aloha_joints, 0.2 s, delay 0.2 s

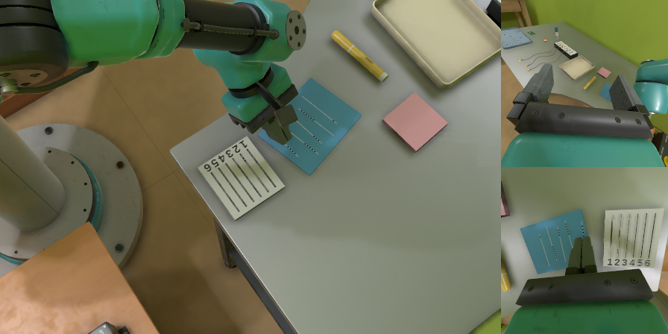R joints -24 58 90 106 -48 115, 639 15 53, 46 -32 -83, -58 -81 -1, 0. L joints -8 11 147 12 -61 153, 509 274 304, 99 -1 -13, -1 -100 -4, 94. Camera 678 -373 935, -8 34 -94, 98 19 -1
[-0.139, 0.198, 2.560, 0.201, -1.066, 2.673, 1.00, -0.422, 1.013, 1.569, 1.846, -0.843, 2.012, 0.00]

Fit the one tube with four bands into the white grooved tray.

[-0.140, 0.199, 2.560, 0.204, -1.066, 2.672, 1.00, -0.374, 0.941, 1.753, 1.763, -0.857, 2.205, 0.00]
